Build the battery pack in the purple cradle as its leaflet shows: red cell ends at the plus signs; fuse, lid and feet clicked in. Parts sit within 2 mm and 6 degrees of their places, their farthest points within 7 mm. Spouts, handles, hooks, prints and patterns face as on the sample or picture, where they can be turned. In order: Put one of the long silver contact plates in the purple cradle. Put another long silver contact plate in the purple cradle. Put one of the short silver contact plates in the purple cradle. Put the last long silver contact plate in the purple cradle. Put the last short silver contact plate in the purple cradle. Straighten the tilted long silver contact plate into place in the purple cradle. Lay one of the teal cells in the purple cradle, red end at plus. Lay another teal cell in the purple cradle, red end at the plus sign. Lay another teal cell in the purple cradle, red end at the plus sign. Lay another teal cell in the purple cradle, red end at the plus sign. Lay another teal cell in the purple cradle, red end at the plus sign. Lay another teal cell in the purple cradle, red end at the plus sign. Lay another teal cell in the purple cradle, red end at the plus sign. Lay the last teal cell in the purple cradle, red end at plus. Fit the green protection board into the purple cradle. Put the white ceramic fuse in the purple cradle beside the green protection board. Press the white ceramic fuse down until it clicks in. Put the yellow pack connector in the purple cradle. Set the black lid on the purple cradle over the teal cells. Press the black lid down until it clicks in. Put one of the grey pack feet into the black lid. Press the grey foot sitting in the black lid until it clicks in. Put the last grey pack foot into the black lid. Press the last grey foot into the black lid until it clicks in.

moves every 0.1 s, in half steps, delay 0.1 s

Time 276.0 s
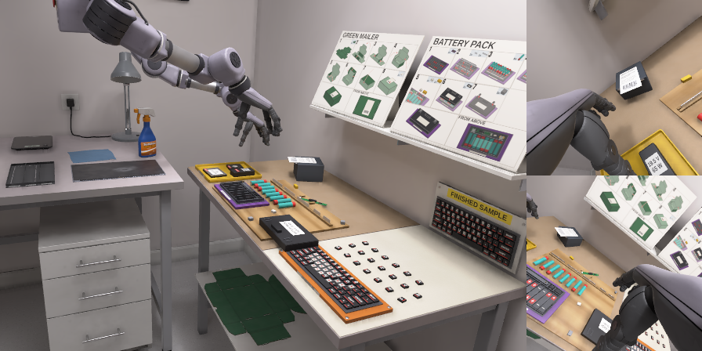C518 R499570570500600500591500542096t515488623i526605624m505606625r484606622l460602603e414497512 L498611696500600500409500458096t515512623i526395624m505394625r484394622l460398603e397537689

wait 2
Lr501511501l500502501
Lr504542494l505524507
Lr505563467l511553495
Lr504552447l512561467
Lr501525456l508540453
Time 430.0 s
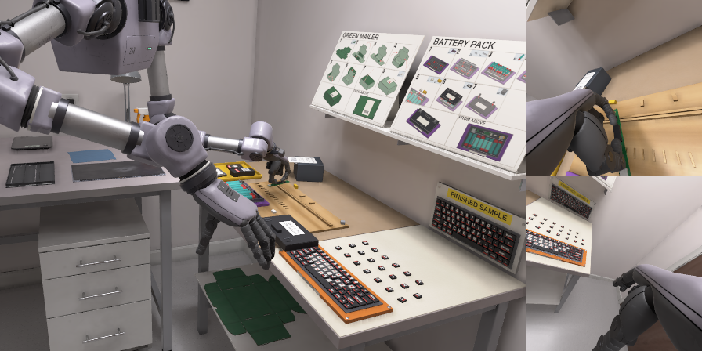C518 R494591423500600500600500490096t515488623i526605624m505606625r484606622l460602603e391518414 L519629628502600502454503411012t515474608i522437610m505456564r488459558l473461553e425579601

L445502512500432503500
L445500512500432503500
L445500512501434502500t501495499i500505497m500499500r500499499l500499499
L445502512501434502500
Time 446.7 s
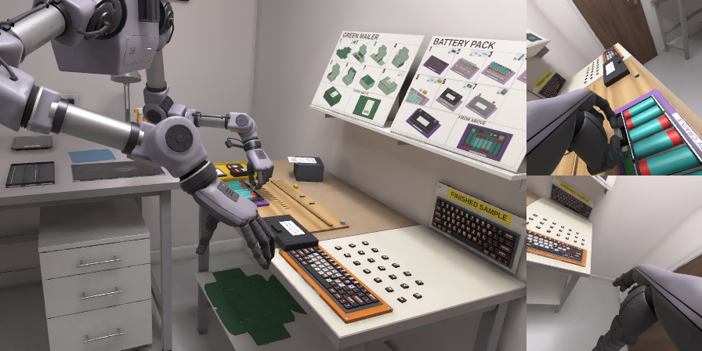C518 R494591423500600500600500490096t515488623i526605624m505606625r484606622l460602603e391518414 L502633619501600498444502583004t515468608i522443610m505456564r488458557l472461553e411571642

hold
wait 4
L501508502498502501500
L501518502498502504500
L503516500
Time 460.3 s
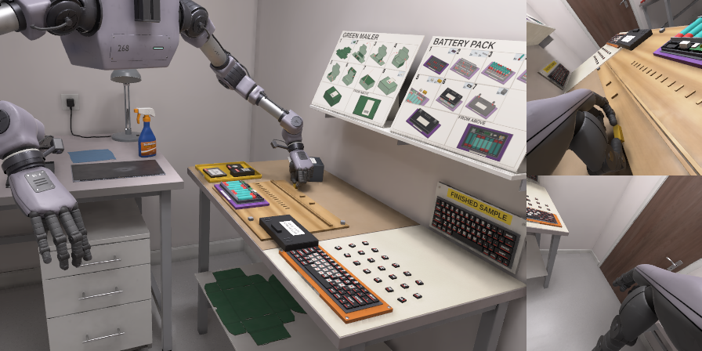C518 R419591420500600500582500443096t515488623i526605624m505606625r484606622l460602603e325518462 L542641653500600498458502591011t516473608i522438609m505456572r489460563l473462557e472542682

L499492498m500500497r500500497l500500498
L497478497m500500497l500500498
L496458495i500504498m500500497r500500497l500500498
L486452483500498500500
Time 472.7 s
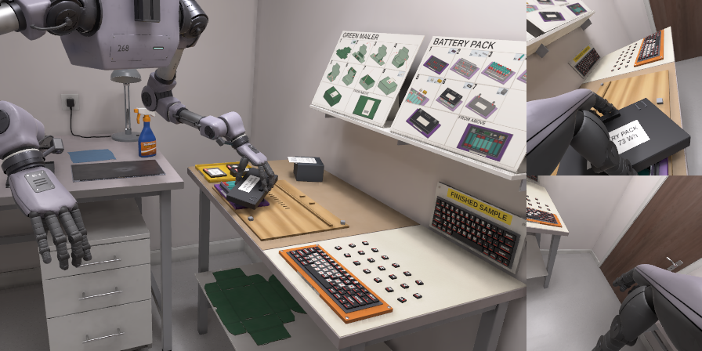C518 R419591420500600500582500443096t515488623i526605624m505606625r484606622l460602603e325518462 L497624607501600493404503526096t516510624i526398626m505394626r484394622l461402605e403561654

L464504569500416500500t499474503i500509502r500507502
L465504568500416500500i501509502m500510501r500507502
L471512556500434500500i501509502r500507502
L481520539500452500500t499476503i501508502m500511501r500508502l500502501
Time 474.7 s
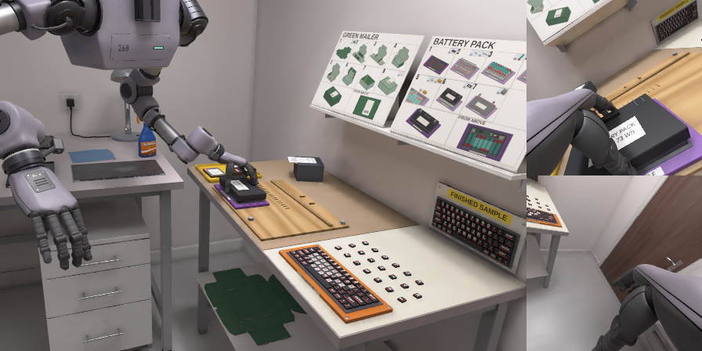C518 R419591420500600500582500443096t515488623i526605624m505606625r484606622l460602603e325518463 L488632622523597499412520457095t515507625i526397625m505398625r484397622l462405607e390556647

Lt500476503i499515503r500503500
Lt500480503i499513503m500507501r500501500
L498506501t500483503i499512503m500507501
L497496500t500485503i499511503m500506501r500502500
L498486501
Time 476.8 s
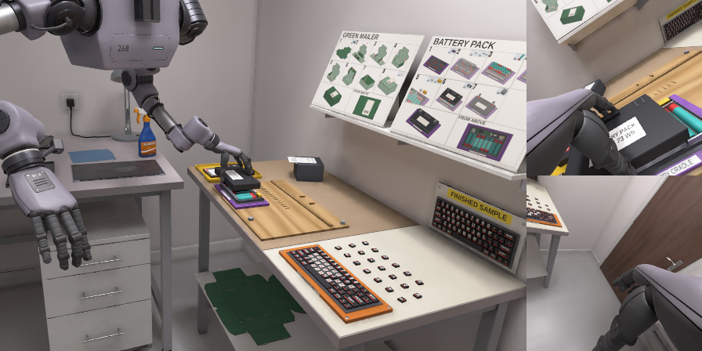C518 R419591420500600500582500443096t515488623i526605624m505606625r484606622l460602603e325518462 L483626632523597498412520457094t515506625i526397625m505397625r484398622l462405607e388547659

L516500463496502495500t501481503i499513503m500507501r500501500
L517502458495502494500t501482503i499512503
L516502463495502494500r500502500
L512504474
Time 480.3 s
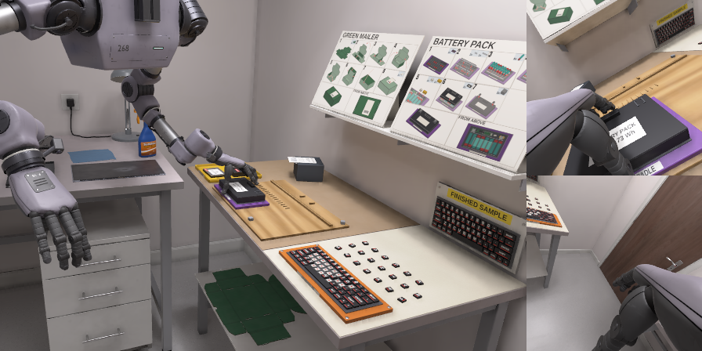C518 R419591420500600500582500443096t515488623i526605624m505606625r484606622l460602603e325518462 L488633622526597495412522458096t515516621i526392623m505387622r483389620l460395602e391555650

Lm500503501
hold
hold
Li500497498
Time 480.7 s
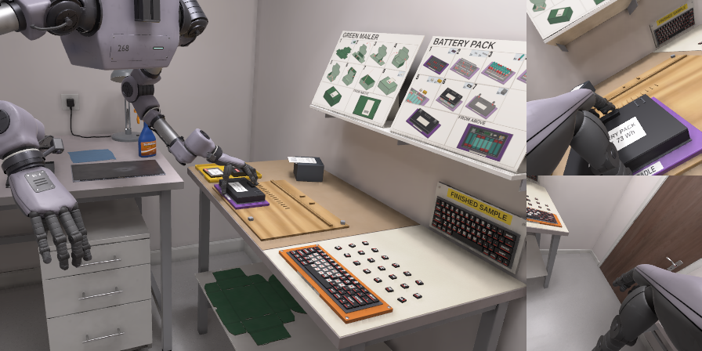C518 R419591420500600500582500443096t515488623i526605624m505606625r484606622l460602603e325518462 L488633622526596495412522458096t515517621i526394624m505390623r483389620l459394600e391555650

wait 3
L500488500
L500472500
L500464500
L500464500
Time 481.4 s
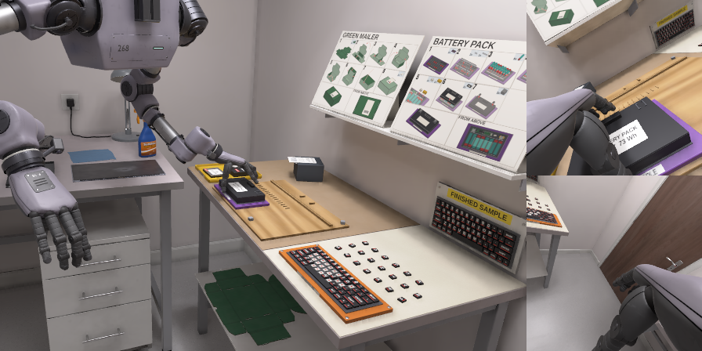C518 R419591420500600500582500443096t515488623i526605624m505606625r484606622l460602603e325518462 L488629622526597495412522458096t515517621i526394624m505390623r483389620l459394600e389554650

L500474500
hold
hold
hold
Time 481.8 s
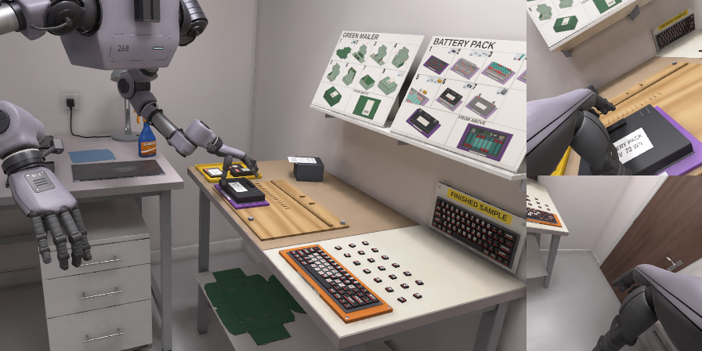C518 R419591420500600500582500443096t515488623i526605624m505606625r484606622l460602603e325518462 L488625622526597495412522458096t515517621i526394624m505390623r483389620l459394600e387553650

hold
Lt500499501i501497499m500511501r500504501
Lt500498501i500499499m500537495r502526501l503512505
Lt500496502i500501500m500557474r505561482l509543505
Li500502501m500553454r505564457l513565481
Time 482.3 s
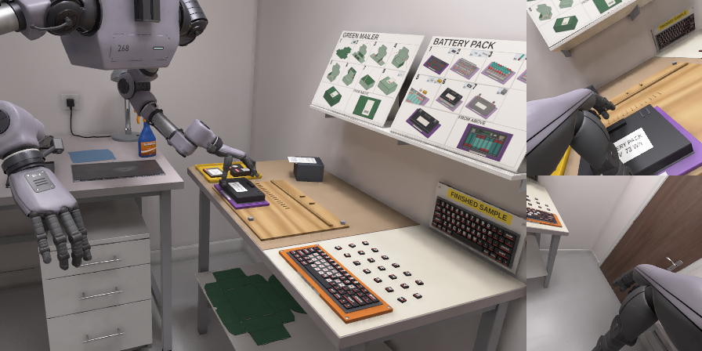C518 R419591420500600500582500443096t515488623i526605624m505606625r484606622l460602603e325518462 L488625622526597495412522458090t515515622i526394624m505426617r486418620l463409606e387553650

Lm500530462r503542450l510554457
Ll505526457
Lm500502493l500504475
Lm500501494r500500494
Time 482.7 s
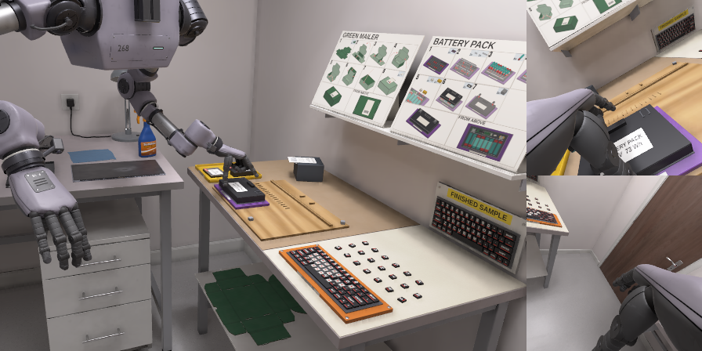C518 R419591420500600500582500443096t515488623i526605624m505606625r484606622l460602603e325518462 L488625622526597495412522458072t515513623i526395624m505456579r489460570l473462563e388553650

L500500500500504500500t500492502i500503501r500500496l500500497
L501500502501518504500t499488501i499506501
L504500505502530506500t499486501i499509501
L505500506504536507500t500488497i499510500
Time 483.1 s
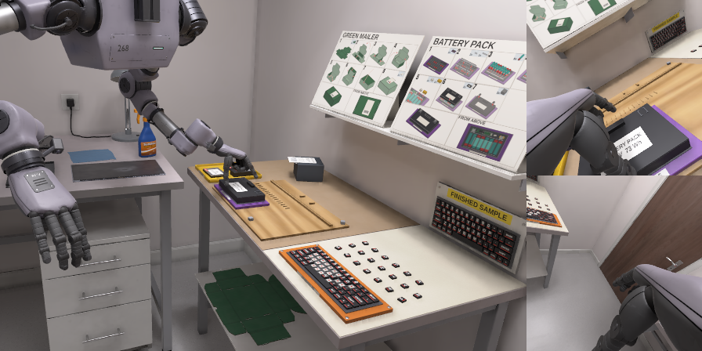C518 R419591420500600500582500443096t515488623i526605624m505606625r484606622l460602603e325518462 L488625622523597493407520469058t515501624i525401626m505457574r489460567l473462560e389551655

L504502505504538507500t500489491i499510499
L503502503504542507500t500489487i499510494
L504502505505544509500t500492489i499510490
L504502505506544508500i499510487
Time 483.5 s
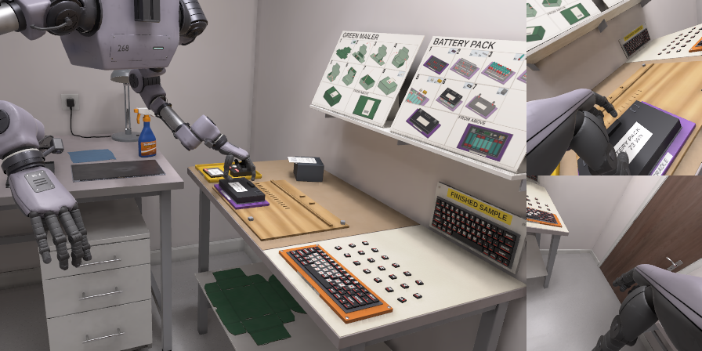C518 R419591420500600500582500443096t515488623i526605624m505606625r484606622l460602603e325518462 L488626623515599491401515499036t515487612i524416620m505457574r489460567l473462560e395548667

L504502502506546508500t501497496i500504493
L504502502508546506500i500504494
L504502502508546506500t500497499i500502501r500500499l500500499
L504502502508544506500t500500499i500500499l500500499
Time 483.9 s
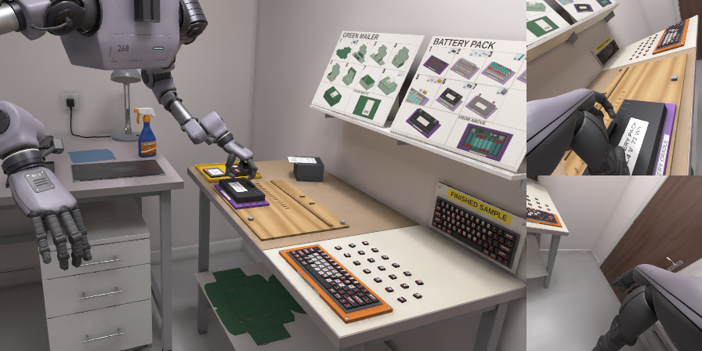C518 R419591420500600500582500443096t515488623i526605624m505606625r484606622l460602603e325518462 L489627624507599493406509532030t516484609i524422612m505457574r489460566l473462560e404544677

L503502503508542504500t500501500i500500499l500501500
L503506503507538502500i500500497l500500501
L501510502507532502500i500501498
L503512500507526502500
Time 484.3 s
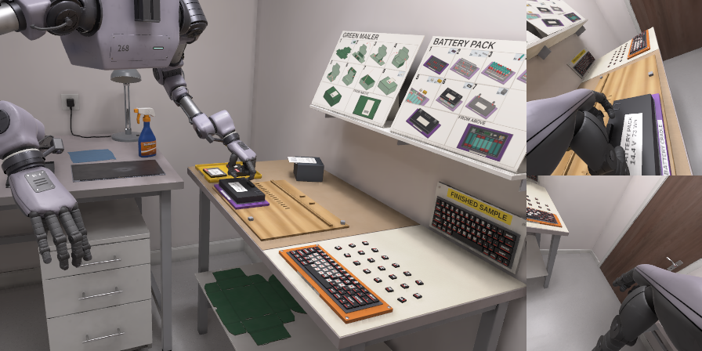C518 R419591420500600500582500443096t515488623i526605624m505606625r484606622l460602603e325518462 L489628624503600497418504558031t516485609i524422610m505457574r489460566l473463560e412542683

L501514502504520502500
L501514502
L500516500
L499516498500500500500
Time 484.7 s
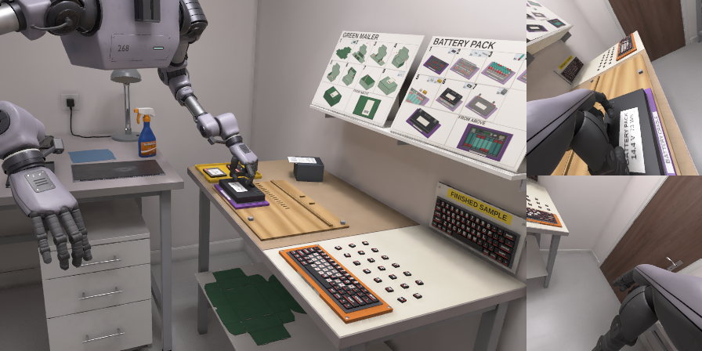C518 R419591420500600500582500443096t515488623i526605624m505606625r484606622l460602603e325518462 L490631625502600498424503565031t516485609i524423610m505457574r489460566l473462560e414543683

L500516500
L502516499
L500514497
hold
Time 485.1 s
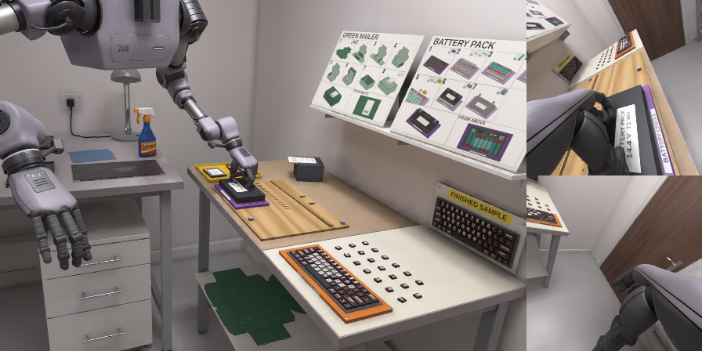C518 R419591420500600500582500443096t515488623i526605624m505606625r484606622l460602603e325518462 L490634624502600498424503565031t516485608i524423610m505457574r489460566l473462560e413545681

hold
hold
L497512500
L497520500t499500500
L496526498
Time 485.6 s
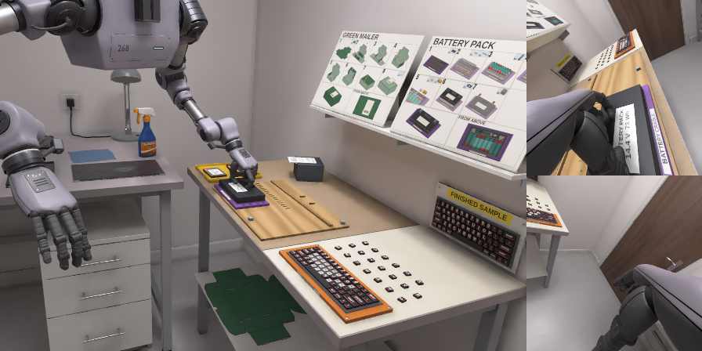C518 R419591420500600500582500443096t515488623i526605624m505606625r484606622l460602603e325518462 L490634624502600498424503565030t516484608i524423610m505457574r489460566l473462560e413546680

L496532498
L496532498t500501501
hold
L497524500
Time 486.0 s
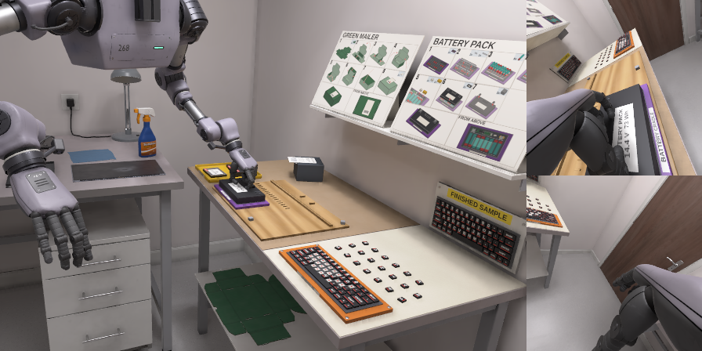C518 R419591421500600500582500443096t515488623i526605624m505606625r484606622l460602603e325518463 L489635624501600499424502565029t515484608i524422609m505457574r489460566l473462560e413546680

L498502494500500500500t500502502
hold
R499498498 Li500500501
hold
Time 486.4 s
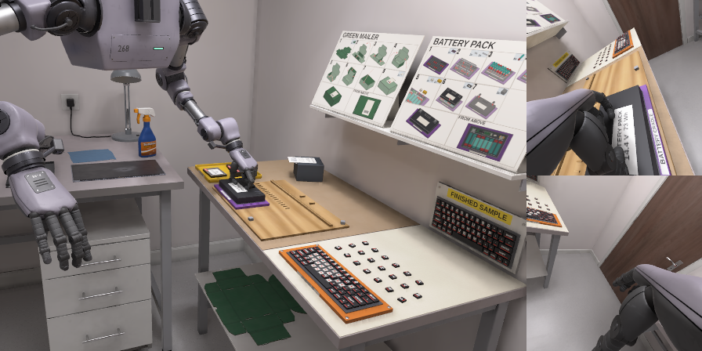C518 R419591420500600500582500443096t515488623i526605624m505606625r484606622l460602603e325518462 L489634623500600499424501565030t515485608i524423610m505457574r489460566l473462560e413546680

hold
L500502500t501501501
L498500501
hold
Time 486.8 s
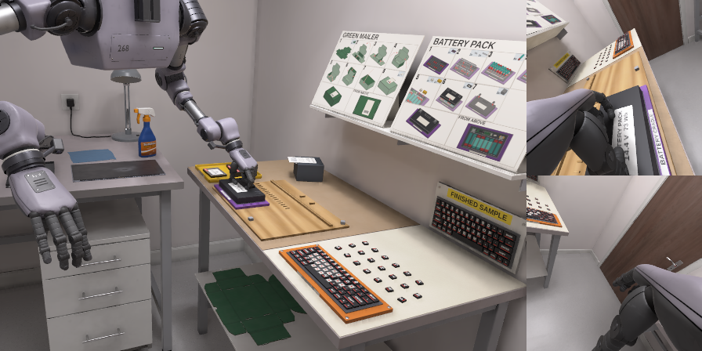C518 R419591420500600500582500443096t515488623i526605624m505606625r484606622l460602603e325518462 L489634623501600499424501565030t515485609i524423610m505457574r489460566l473462560e413546680

L500500503499498498500
L501502504497498497500
L501502504
hold
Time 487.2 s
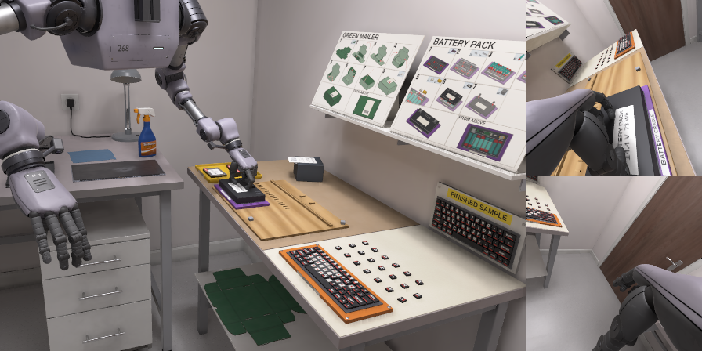C518 R419591420500600500582500443096t515488623i526605624m505606625r484606622l460602603e325518462 L489634624502600498424503564030t516485609i524423610m505457574r489460566l473462560e413546681

hold
L500482497502504499500t499499500i500501500
L502464490502512499500t499495500i500505500
L509466467500534500500t499491499i499508499
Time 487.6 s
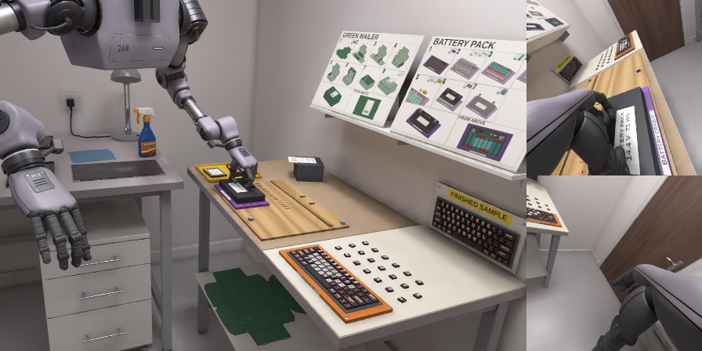C518 R419591420500600500582500443096t515488623i526605624m505606625r484606622l460602603e325518462 L489630623502600498426503567029t516484609i524424610m505457574r489460566l473462560e415543683

L513482440500558500500t500489500i499510500
L516490419500574500500t500490500i500505500
L516496413498580501500t500494500i499505500
L516498413498580501500t500504499i500501499l500500499
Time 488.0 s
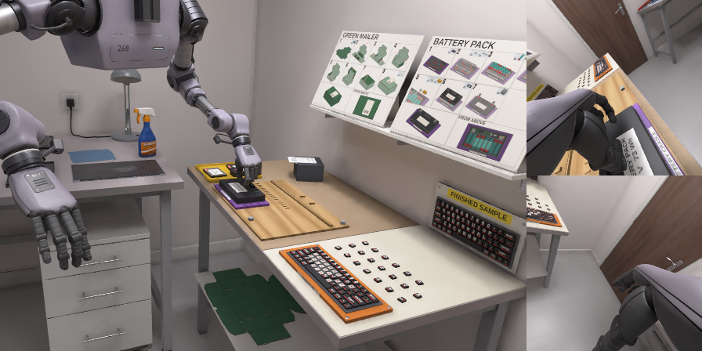C518 R419591420500600500582500443096t515488623i526605624m505606625r484606622l460602603e325518462 L492628609501600498465502594013t516472609i523433610m505457574r489460566l473462560e428550681

L516498413498582501500t500503499i500504498m500500499r500500499l500500498
L515498415500580503500t500504500i500502500m500500501r500500501l500500499
L516498413500582503500t500497500m500500501r500500501
L518498412500582503500t500496500m500500501l500500501
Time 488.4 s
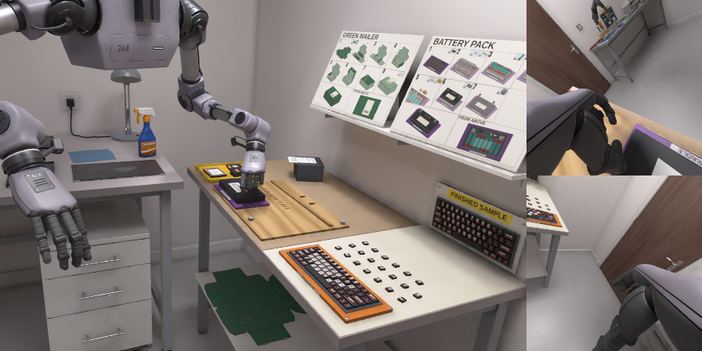C518 R419591420500600500582500443096t515488623i526605624m505606625r484606622l460602603e325518463 L496628591500600498523502597014t515475608i522436609m505457574r489460566l473462559e440567661

L518502415500578503500t500498499i500502499m500500499r500499500
L516512416500576500500t501495499i500505498m500500497r500500497l500500499
L514524423500570500500t500499500i500500501m500499500r500500499l500500501
L506536445501550502500t500498500i500501500m500500501l500500499
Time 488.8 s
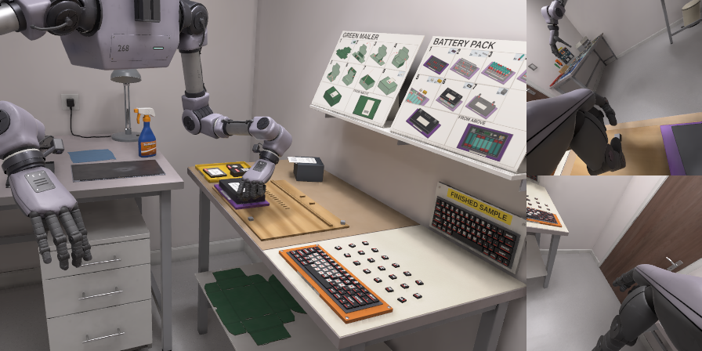C518 R419591420500600500582500443096t515488623i526605624m505606625r484606622l460602603e325518463 L499631574499600498570503571008t516471608i522439608m505456573r489460564l473462559e449578628

L503542472501526502500t499501501i500497501r500500502l500500501
L499530493r500500501
L500512497500502500500
R500500500
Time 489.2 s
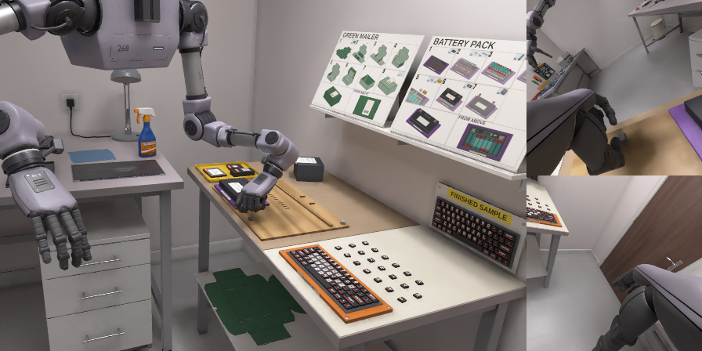C518 R419591420500600500582500443096t515488623i526605624m505606625r484606622l460602603e325518463 L499637571498600498578503563010t515471608i522436609m505457574r489460566l473462560e452578619

hold
hold
L500512500
L500522500502498499500
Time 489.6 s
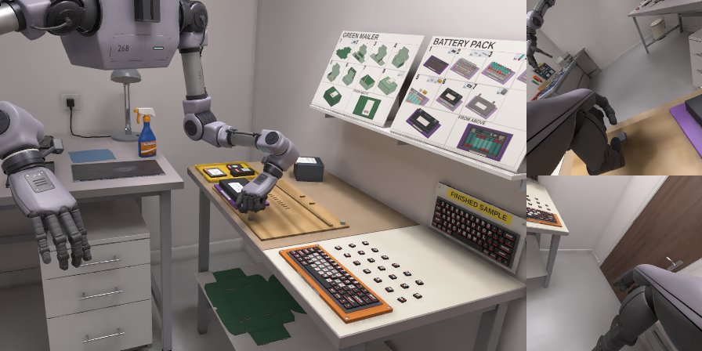C518 R419591420500600500582500443096t515488623i526605624m505606625r484606622l460602603e325518462 L499638571498600498578503563010t515471608i522436609m505457574r489460566l473462560e452578619

L499524498
L499520498
L500512500
hold
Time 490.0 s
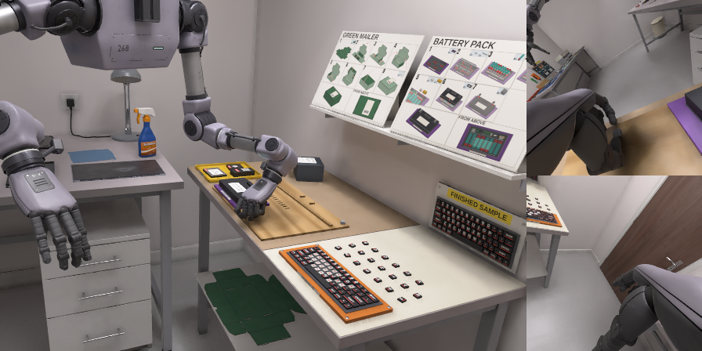C518 R419591420500600500582500443096t515488623i526605624m505606625r484606622l460602603e325518462 L499642571498600499577502563010t515471609i522436609m505457574r489460566l473462560e452578618

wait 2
Lt501496500i500503500
Lt500494500i499505500
hold
Lt500497500i500505500
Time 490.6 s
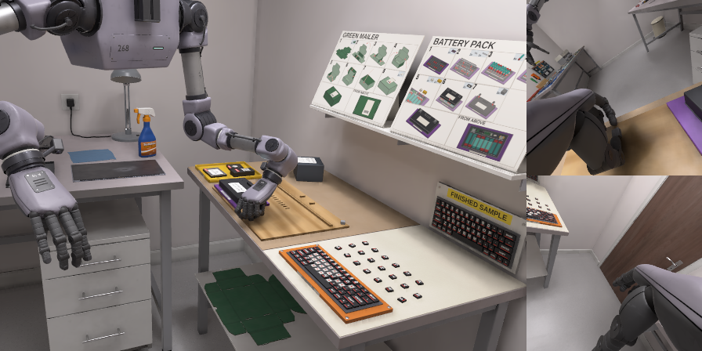C518 R419591420500600500582500443096t515488623i526605624m505606625r484606622l460602603e325518462 L499642571498600499577502563005t515467609i522439609m505457574r489460566l473462560e452578618

Lt500498500i499505500
Lt500501500i500500501
Lt501500499i500501499m500500499l500500499
Lt501498498i500503498m500500497r500500497l500500497
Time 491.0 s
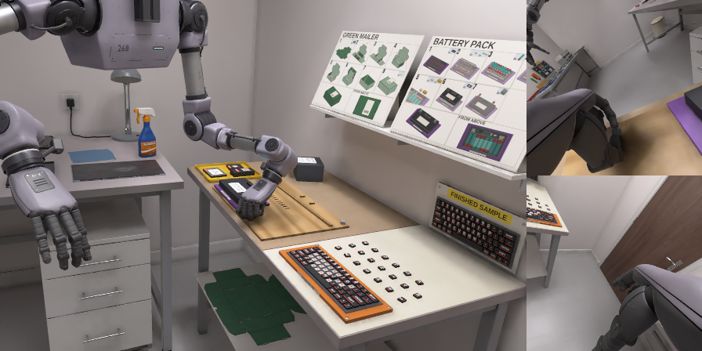C518 R419591420500600500582500443096t515488623i526605624m505606625r484606622l460602603e325518462 L499642571498600499577502563003t515467609i522442610m505457574r489460566l473462560e451578618

hold
Lt500496498i499504498m500500497r500500497
L500496500t500496499m500500497r500500497l500500498
L500490500m500500497r500500497l500500498
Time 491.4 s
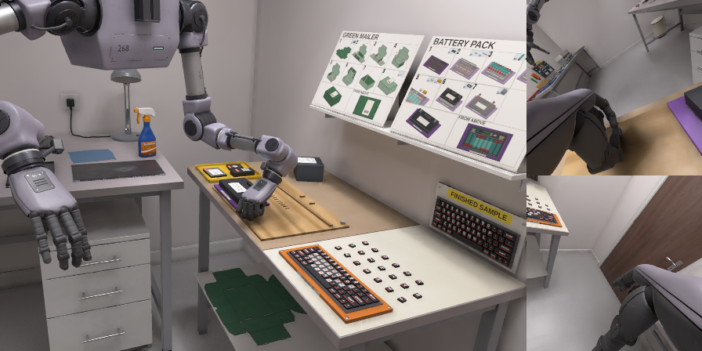C518 R419591420500600500582500443096t515488623i526605624m505606625r484606622l460602603e325518462 L499641571498600499577502563002t515466608i522443609m505456570r489460562l473462557e451578618

L500478500500498500500m500500497l500500498
L500460503500496500500m500500497r500499497l500500498
L499446514500484500500
L497442528500468500500i500504499m500500497l500499498
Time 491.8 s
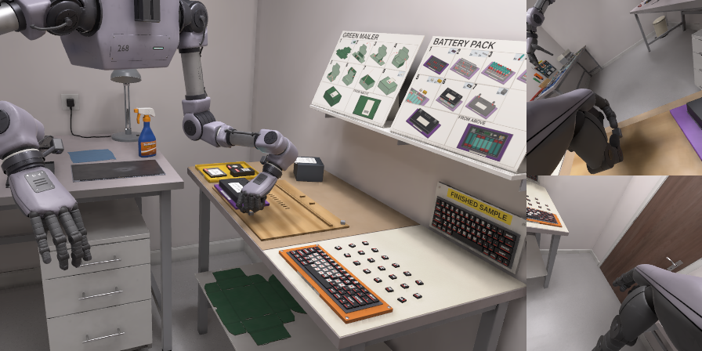C518 R419591420500600500582500443096t515488623i526605624m505606625r484606622l460602603e325518462 L499634571499600499574502567002t515466608i522443609m505456567r488459559l473462554e450579622

L493452542500452503500m500499498r500499499
L493470550498442501500
L492484556498434501500
L490492557498432501500
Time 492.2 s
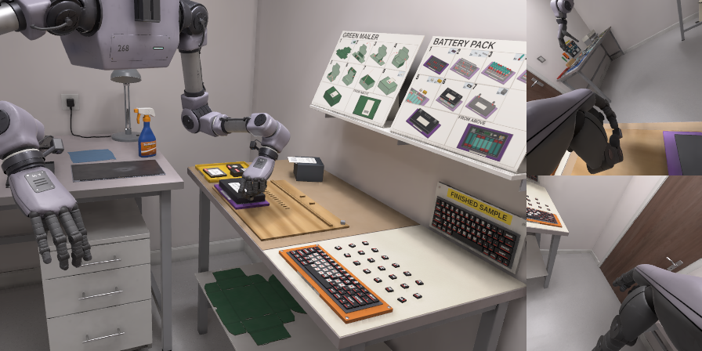C518 R419591420500600500582500443096t515488623i526605624m505606625r484606622l460602603e325518462 L498626582499600498542502591002t515466608i522443610m505456565r488458558l473461553e444574646

L490498557500432500500
L490502557499432498500
L490502557499432498500
L492500559499432498500
